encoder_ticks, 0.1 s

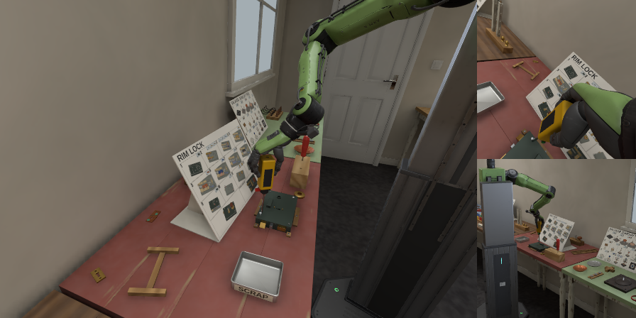R joints -50 62 113 -55 106, 248 -469 197, 1 2 -100, 58 -81 -1, 36, tips 7 20 124, 21 69 125, 4 73 125, -13 68 123. Torso joints 917. Base. Camera 788 -185 550, -72 -52 -45, -60 80 3
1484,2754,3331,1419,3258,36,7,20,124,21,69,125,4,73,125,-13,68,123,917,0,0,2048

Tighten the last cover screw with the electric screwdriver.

1496,2743,3318,1426,3244,21,13,54,114,20,51,119,4,58,120,-12,67,123,917,0,0,2048
